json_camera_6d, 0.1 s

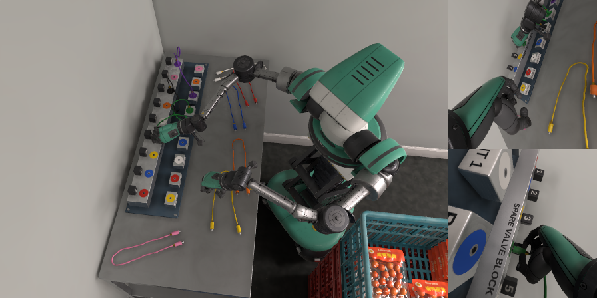R -306 -71 1601, -72 -20 66, -61 63 -47, 1, tips 16 36 106, 18 58 108, 7 45 63, -10 42 56, -22 41 51. L -43 162 1347, -16 67 73, 75 56 -35, 11, tips 18 -28 106, 18 -65 108, 6 -44 74, -10 -40 66, -22 -39 60. Base. Camera 1412, -2 -52 -86
{"right": {"position": [-0.306, -0.071, 1.601], "rotation": [0.326, 0.747, 0.580, -0.610, 0.635, -0.475], "gripper": 0.001, "thumb": [0.016, 0.036, 0.106], "index": [0.018, 0.058, 0.108], "middle": [0.007, 0.045, 0.063], "ring": [-0.010, 0.042, 0.056], "little": [-0.022, 0.041, 0.051]}, "left": {"position": [-0.043, 0.162, 1.347], "rotation": [0.639, -0.491, 0.593, 0.753, 0.556, -0.351], "gripper": 0.011, "thumb": [0.018, -0.028, 0.106], "index": [0.018, -0.065, 0.108], "middle": [0.006, -0.044, 0.074], "ring": [-0.010, -0.040, 0.066], "little": [-0.022, -0.039, 0.060]}, "base": [0.000, 0.000, 0.000]}

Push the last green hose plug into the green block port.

{"right": {"position": [-0.304, -0.062, 1.615], "rotation": [0.309, 0.772, 0.556, -0.601, 0.611, -0.515], "gripper": 0.000, "thumb": [0.022, 0.062, 0.086], "index": [0.024, 0.031, 0.087], "middle": [0.007, 0.045, 0.063], "ring": [-0.010, 0.042, 0.056], "little": [-0.022, 0.042, 0.051]}, "left": {"position": [-0.045, 0.162, 1.347], "rotation": [0.639, -0.491, 0.592, 0.753, 0.556, -0.352], "gripper": 0.012, "thumb": [0.018, -0.027, 0.107], "index": [0.018, -0.066, 0.107], "middle": [0.006, -0.044, 0.074], "ring": [-0.010, -0.040, 0.066], "little": [-0.021, -0.039, 0.060]}, "base": [0.000, 0.000, 0.000]}
